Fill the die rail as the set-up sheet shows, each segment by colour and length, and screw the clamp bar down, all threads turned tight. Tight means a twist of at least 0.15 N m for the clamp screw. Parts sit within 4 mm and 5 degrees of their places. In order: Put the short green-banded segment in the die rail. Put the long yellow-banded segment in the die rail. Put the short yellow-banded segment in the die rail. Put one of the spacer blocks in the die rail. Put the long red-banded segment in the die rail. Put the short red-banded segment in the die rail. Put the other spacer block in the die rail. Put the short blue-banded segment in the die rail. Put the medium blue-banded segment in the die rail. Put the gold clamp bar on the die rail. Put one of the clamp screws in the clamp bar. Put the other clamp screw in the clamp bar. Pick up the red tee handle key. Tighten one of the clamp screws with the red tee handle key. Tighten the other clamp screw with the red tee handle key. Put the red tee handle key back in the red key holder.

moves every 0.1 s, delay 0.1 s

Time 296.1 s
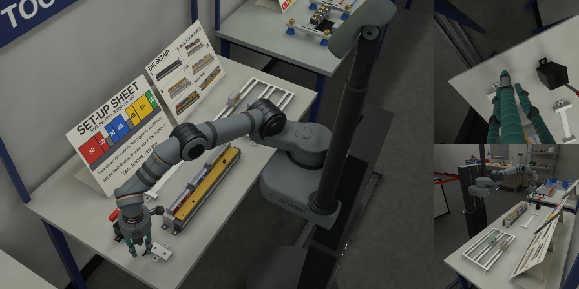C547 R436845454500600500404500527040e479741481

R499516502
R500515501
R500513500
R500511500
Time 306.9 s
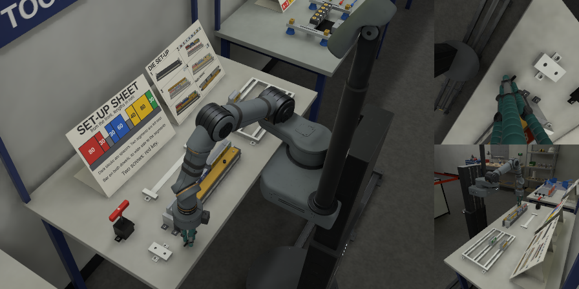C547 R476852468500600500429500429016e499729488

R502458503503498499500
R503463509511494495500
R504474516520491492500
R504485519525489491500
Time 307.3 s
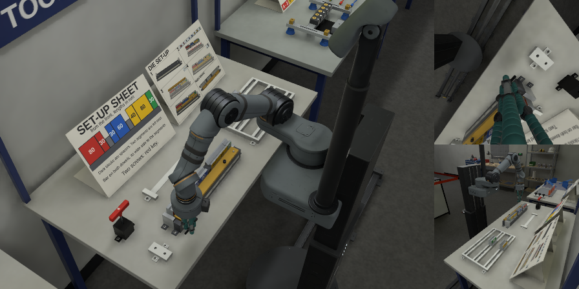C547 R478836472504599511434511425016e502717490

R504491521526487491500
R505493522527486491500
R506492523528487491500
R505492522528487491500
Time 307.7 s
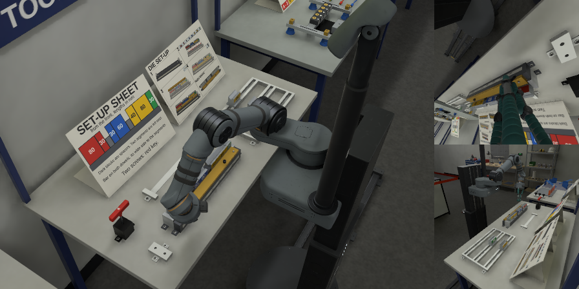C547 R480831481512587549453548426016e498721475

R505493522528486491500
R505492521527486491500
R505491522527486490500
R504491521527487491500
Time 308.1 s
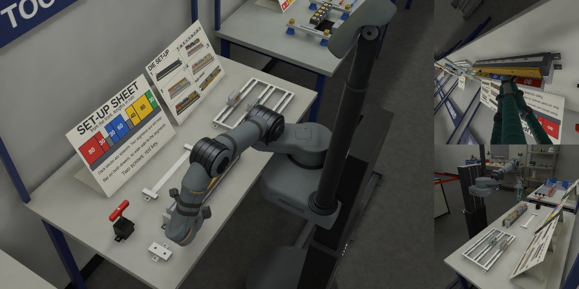C547 R482827490509559580476580444016e495732458

R504493521527487491500
R503499520524488492500
R503505519520490493500
R501511514512494496500
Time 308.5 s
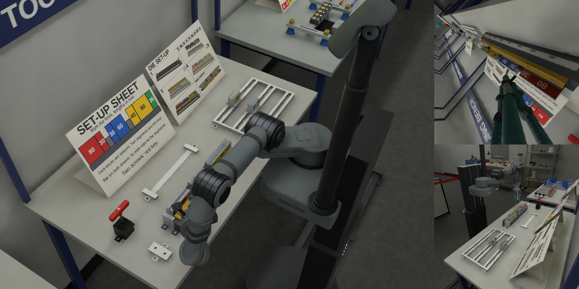C547 R484825499499525597495597475016e496749445

R500513509504497498500
R500508504
R500503501
hold
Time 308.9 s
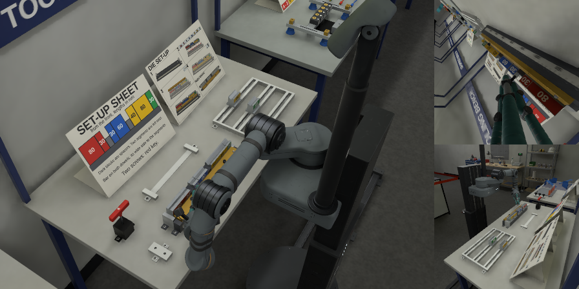C547 R484829502496518598499598482016e497759443

hold
R494504498
R488509496500500501500
R489511496
R492510497500499500500
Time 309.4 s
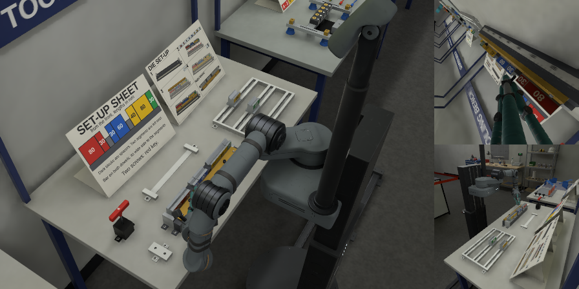C547 R481831502496518598499598482016e496762444

R496506499
hold
hold
hold
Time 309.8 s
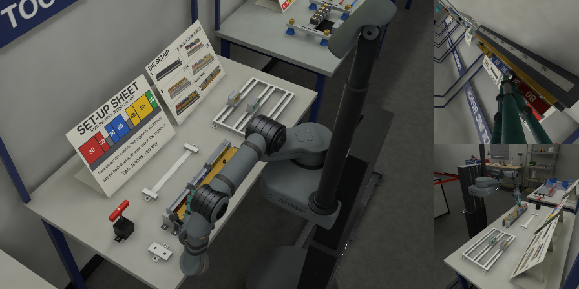C547 R479834501495518598499598482016e495765444

R500501500
R500503500
R500504499
R500505499
R500505500
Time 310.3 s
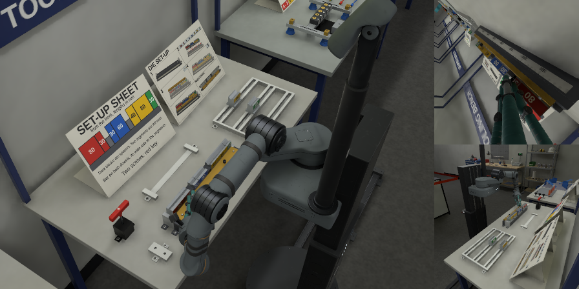C547 R479835501495518598499598482016e495766444

R500505501
R500505500
R500504500
R500503500e502504504
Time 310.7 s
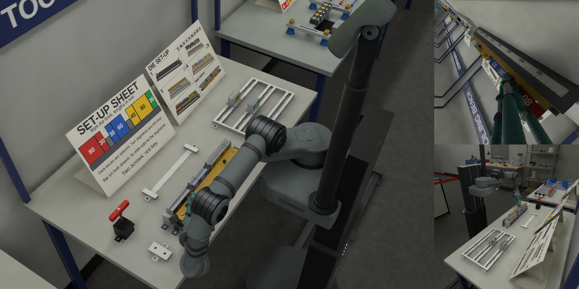C547 R479837501495518598499598482016e495769444

hold
hold
hold
hold
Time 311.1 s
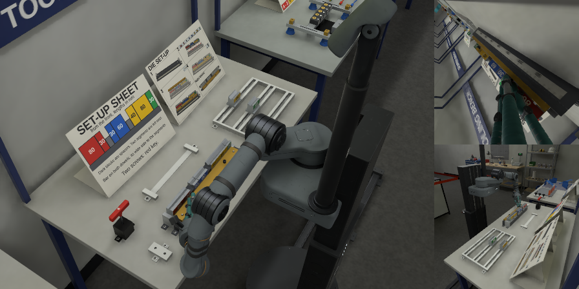C547 R479838501495518598499598482016e496770445

R500500500500500500507
hold
hold
hold
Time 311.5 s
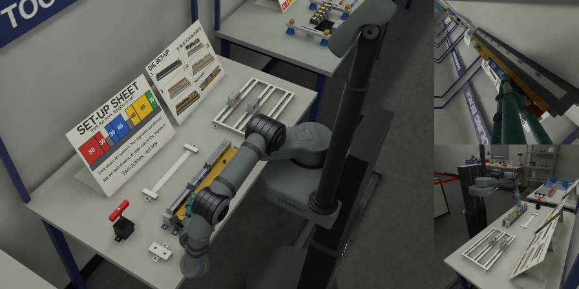C547 R479838501495518598499598482022e496770445

hold
hold
R500497490
R501492480
R501478477
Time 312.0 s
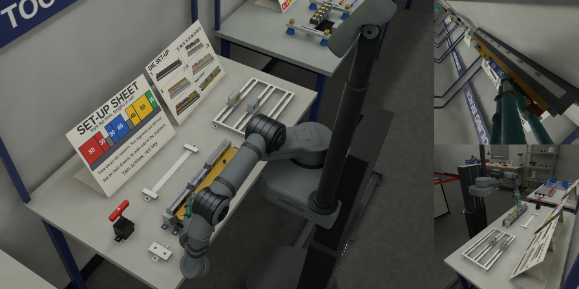C547 R479838499495518598499598482023e496769444

R501463479
R500452484499501501500
R497449488496503503531
R488463491488510507500
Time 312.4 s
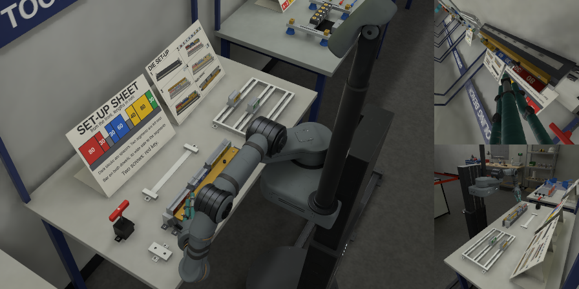C547 R479823490495520598498598480023e498756439

R478482494479516511500
R472495496474520514500
R471500496472521515500e482467550
R470501495471520515500e486471553
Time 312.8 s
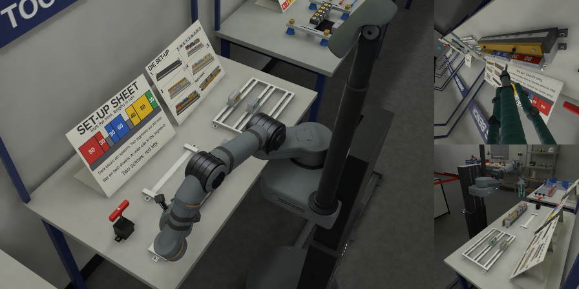C547 R471813487509547588477587456045e491735451

R470501495471520515500
R469501494471521515500
R468501493470521516500
R468500493470522516500
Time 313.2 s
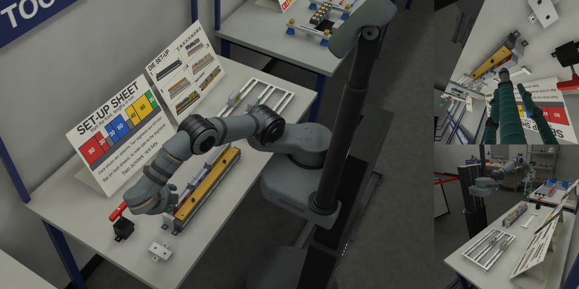C547 R458813484517582554443553438054e486723474

R468499494472523516500
R465499494476527515500
R464499493481531512500
R464499494488535508500
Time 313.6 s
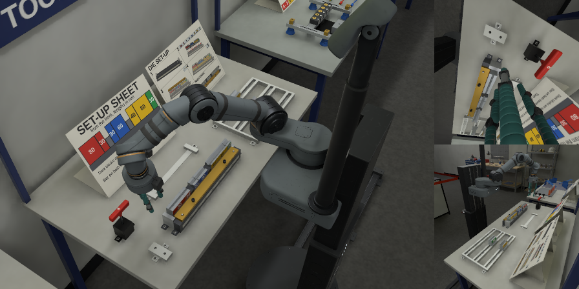C547 R443813482507599513414512451054e487716496

R466499496494538505500
R468500496498539503500
R469500496499538501500
R472499497500534501500
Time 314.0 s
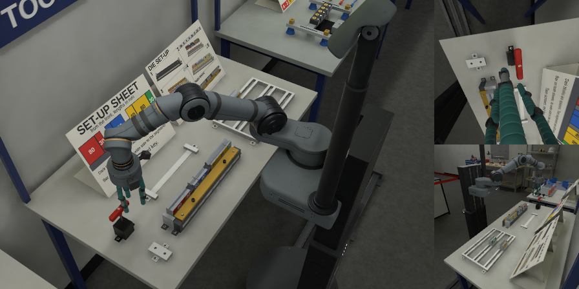C547 R428812480501600500400501505054e481721499

R476500498500530501500
R483500498500522501500
R489500500500513501500
R494499500500506501500
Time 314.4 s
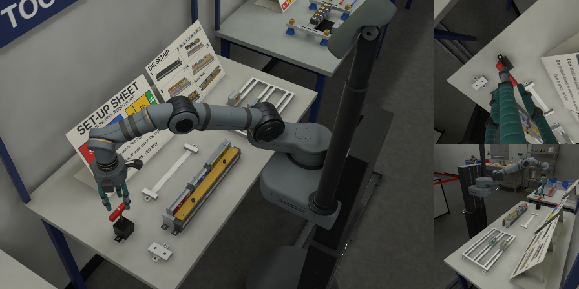C547 R418812479501600500413501548054e474729495

hold
hold
hold
R499510501
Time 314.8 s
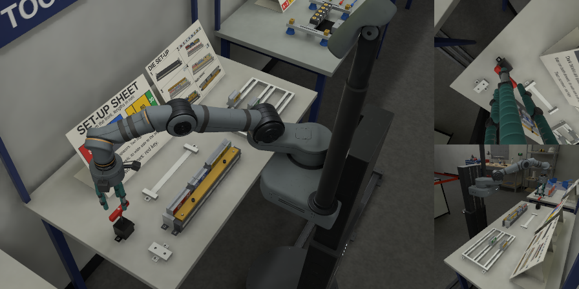C547 R417812479500600500415500553054e473730495

R499520502501500500500
R499524502
R499523501
R500520501e498514503
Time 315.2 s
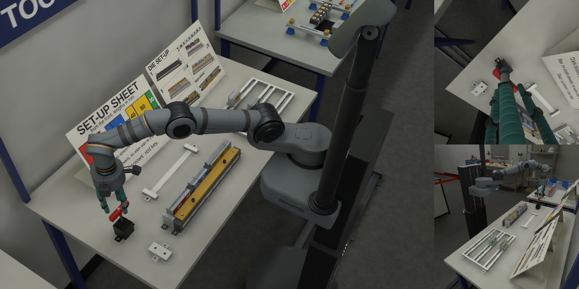C547 R416819479500600501415500553054e472734494

R500516501500500500500
R500509501
hold
hold
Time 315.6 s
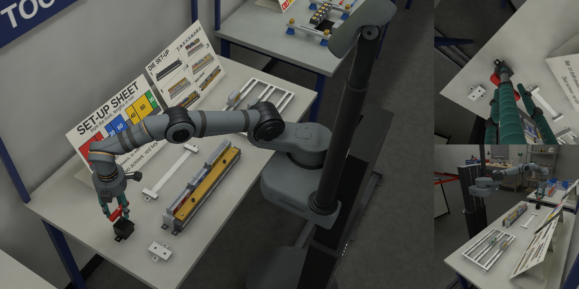C547 R416826480501600501415500553054e471739495

R500499500500500500463
hold
hold
hold
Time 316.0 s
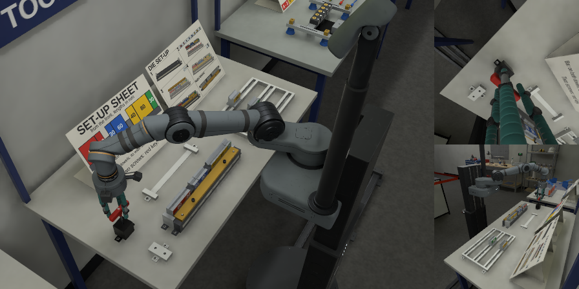C547 R416826480501600501415500553046e471738495

hold
hold
hold
hold
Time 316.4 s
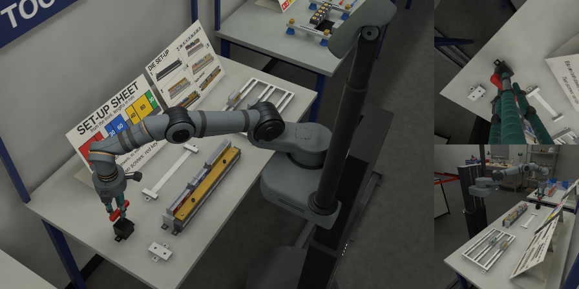C547 R416826480501600501415500553028e471738495

hold
hold
hold
hold
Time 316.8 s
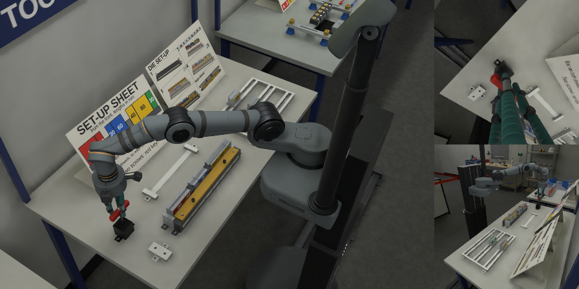C547 R416826480501600501415500553027e471738495

R500490500
R500478500
R501466500
R501460501500500500500
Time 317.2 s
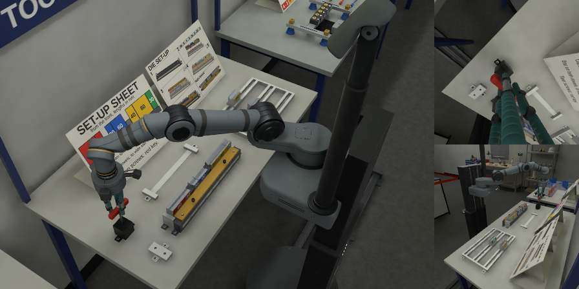C547 R416821480500600501415500553027e472736495

R504459503500499500500
R510464507500497500500
R525479519500493500500
R540493531500489499500
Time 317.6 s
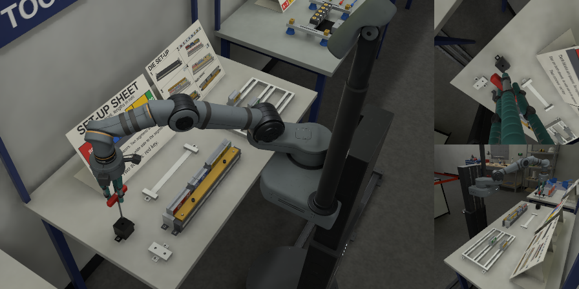C547 R418804481499600501414499551027e475725497

R549498538499488499500
R550499539499487499500
R550500537500487498500
R549500536500487498500
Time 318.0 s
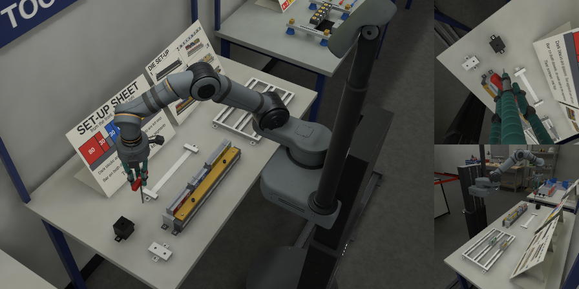C547 R437802496498600500406498535027e492708512

R549500537500487498500
R549500538500487498500
R549500538500487499500
R549500537501487499500
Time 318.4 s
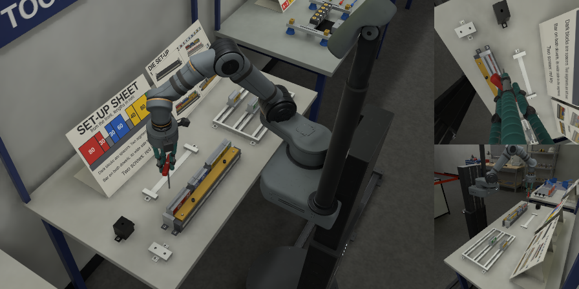C547 R459802513499600500401499515027e509698525

R549499538501486499500
R549499538500486498500
R549500538500487498500
R548500537500488499500
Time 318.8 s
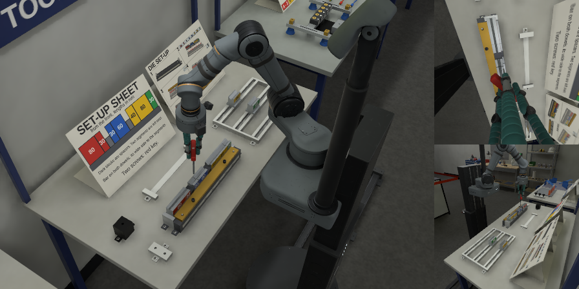C547 R481802529499600500400499494027e527690536

R545501535501488499500
R541502531501489499500
R526507520500493499500
R511511509500497499500
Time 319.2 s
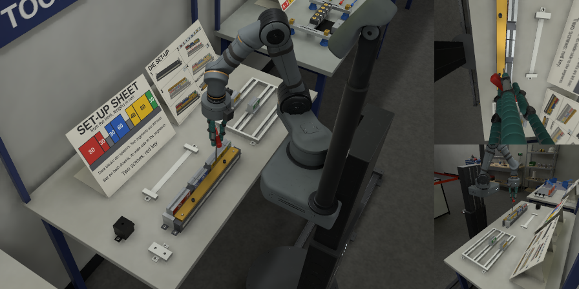C547 R501803544499600500403499476027e543686544

R502509502
hold
hold
hold
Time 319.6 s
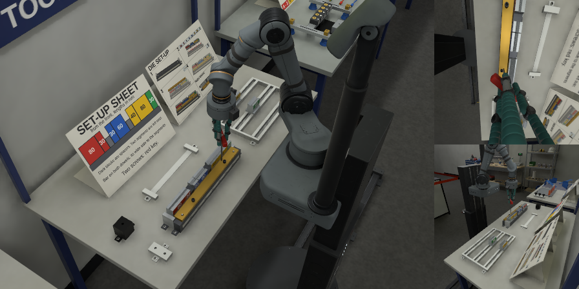C547 R504806546500600500404500473027e543687546

hold
R501501501
R503501503
R504501503
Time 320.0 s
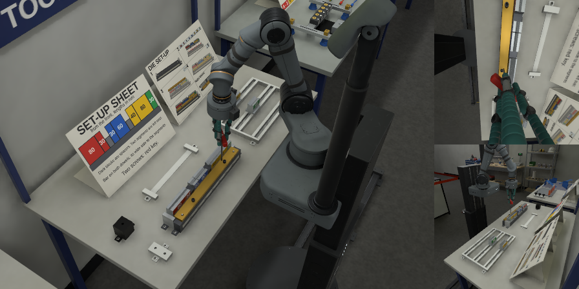C547 R505806547500600500404500473027e543687546

R504501503
R504502503
R504502503
R504502502
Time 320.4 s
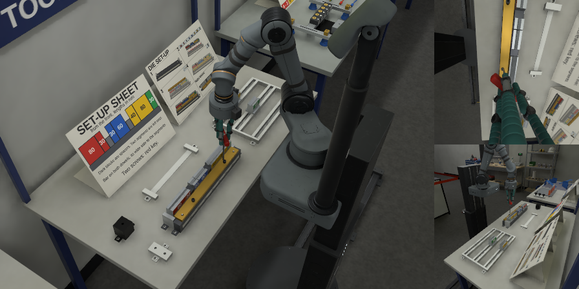C547 R506807548500600500404500473027e544687546

R503503502
R501504501
R500505501
R500505500
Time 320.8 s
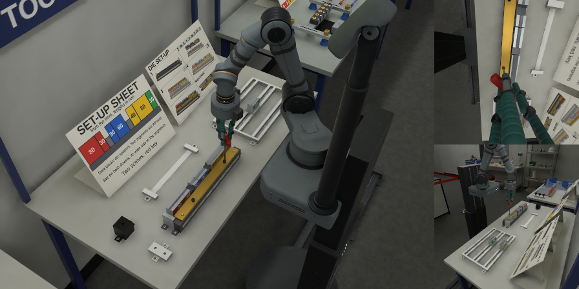C547 R508808549500600500404500473027e543687547

R500500500
hold
hold
hold
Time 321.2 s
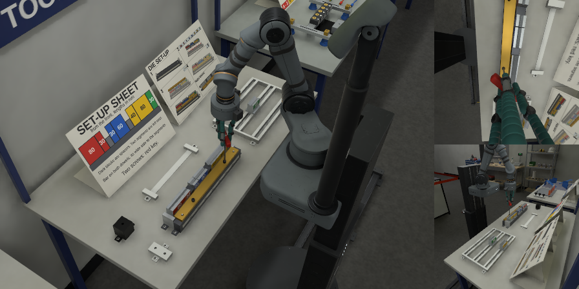C547 R508809549500600500404500473027e543688547

hold
hold
R500500500500504500500
R500501501500524500500
R500502501500546500500e500503501
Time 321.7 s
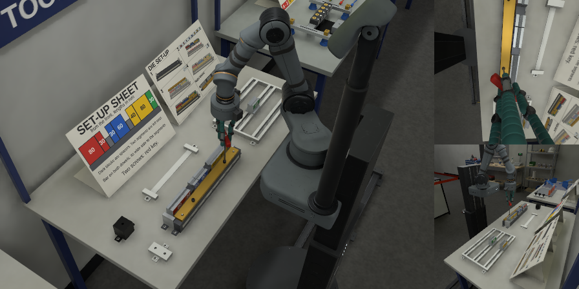C547 R508809549500600500403500476027e543688547

R501502502500556500500
R502502502500558500500
R502502502500558500500
R503502503500558499500e503503502
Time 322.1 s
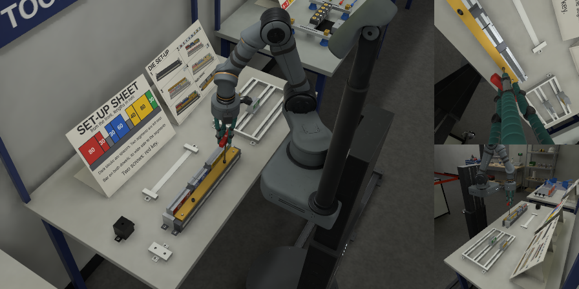C547 R508809549499600500414499551027e543688547

R503502503499558499500
R503502503500558500500
R502502502500557500500
R501502501500557499500
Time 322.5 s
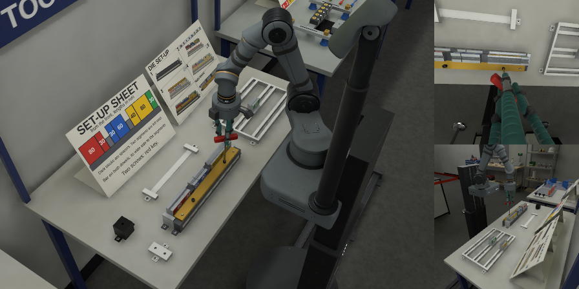C547 R509809550499600500486500599027e544688548

R501502499500558499500
R501502498501558500500
R502502498501558500500
R501501499500557500500
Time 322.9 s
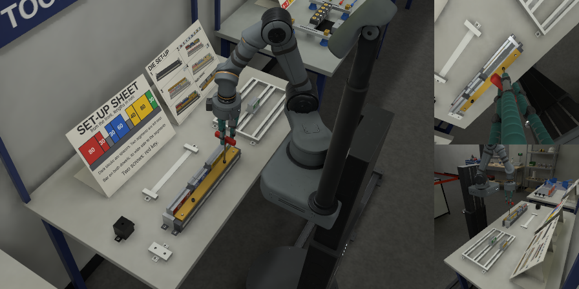C547 R509810550500600500568500573027e544688547

R501500499500557500500
R501500499500558500500e503501500
R500500498500558500500
R500500498501558500500
